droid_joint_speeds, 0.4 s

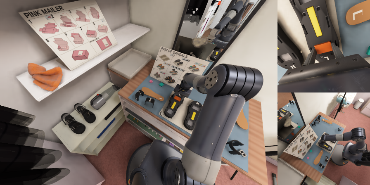R joints -20 49 78 0 53 20, 536 172 58, 0 0 -100, 1 100 0, 53. Torso joints 511. Base. Camera 2 197 707, 48 34 -81, 58 -82 0

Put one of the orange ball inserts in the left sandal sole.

[0.00, 0.01, -0.01, 0.00, 0.01, 0.00, 0.38, 0.000, 0.000, 0.000, 0.000]
